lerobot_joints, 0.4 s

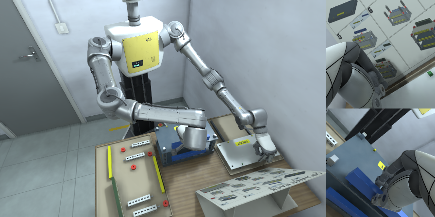R joints 78 27 -64 62 120 -102 -120, 647 -47 184, 0 22 -97, -98 20 5, 8, tips 17 39 135, 26 64 137, 7 63 137, -11 43 71. L joints 47 24 -23 55 35 -44 3, 871 278 54, 20 -5 -98, -95 24 -21, 0, tips 22 -48 87, 19 -52 135, 7 -47 81, -11 -43 72. Torso joints 825. Base. Camera 1001 -354 871, -62 34 -71, 50 87 -2
{"right_j1.pos": 78.1, "right_j2.pos": 27.4, "right_j3.pos": -63.7, "right_j4.pos": 62.0, "right_j5.pos": 119.9, "right_j6.pos": -101.7, "right_j7.pos": -119.6, "right_grip.pos": 8, "right_thumb_x.pos": 16.6, "right_thumb_y.pos": 39.4, "right_thumb_z.pos": 135.4, "right_index_x.pos": 25.8, "right_index_y.pos": 63.8, "right_index_z.pos": 136.8, "right_middle_x.pos": 7.0, "right_middle_y.pos": 63.2, "right_middle_z.pos": 137.2, "right_ring_x.pos": -10.7, "right_ring_y.pos": 43.4, "right_ring_z.pos": 71.4, "left_j1.pos": 46.8, "left_j2.pos": 23.9, "left_j3.pos": -22.9, "left_j4.pos": 55.0, "left_j5.pos": 35.2, "left_j6.pos": -43.9, "left_j7.pos": 3.0, "left_grip.pos": 0, "left_thumb_x.pos": 22.5, "left_thumb_y.pos": -47.6, "left_thumb_z.pos": 86.9, "left_index_x.pos": 19.0, "left_index_y.pos": -52.1, "left_index_z.pos": 134.7, "left_middle_x.pos": 6.7, "left_middle_y.pos": -46.8, "left_middle_z.pos": 80.6, "left_ring_x.pos": -11.1, "left_ring_y.pos": -43.1, "left_ring_z.pos": 71.6, "t1.pos": 825.2, "forward.pos": 0.0, "left.pos": 0.0, "turn_left.pos": 0.0}

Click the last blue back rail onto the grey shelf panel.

{"right_j1.pos": 77.8, "right_j2.pos": 26.9, "right_j3.pos": -63.7, "right_j4.pos": 61.1, "right_j5.pos": 119.6, "right_j6.pos": -101.9, "right_j7.pos": -120.2, "right_grip.pos": 0, "right_thumb_x.pos": 24.0, "right_thumb_y.pos": 73.9, "right_thumb_z.pos": 119.8, "right_index_x.pos": 22.9, "right_index_y.pos": 48.7, "right_index_z.pos": 131.2, "right_middle_x.pos": 5.9, "right_middle_y.pos": 48.0, "right_middle_z.pos": 130.0, "right_ring_x.pos": -10.7, "right_ring_y.pos": 43.4, "right_ring_z.pos": 71.0, "left_j1.pos": 46.8, "left_j2.pos": 23.9, "left_j3.pos": -22.9, "left_j4.pos": 55.0, "left_j5.pos": 35.2, "left_j6.pos": -43.9, "left_j7.pos": 3.0, "left_grip.pos": 0, "left_thumb_x.pos": 22.2, "left_thumb_y.pos": -47.6, "left_thumb_z.pos": 86.8, "left_index_x.pos": 18.9, "left_index_y.pos": -52.9, "left_index_z.pos": 135.1, "left_middle_x.pos": 6.7, "left_middle_y.pos": -46.8, "left_middle_z.pos": 80.5, "left_ring_x.pos": -11.1, "left_ring_y.pos": -43.1, "left_ring_z.pos": 71.5, "t1.pos": 825.3, "forward.pos": 0.1, "left.pos": -0.1, "turn_left.pos": 0.0}
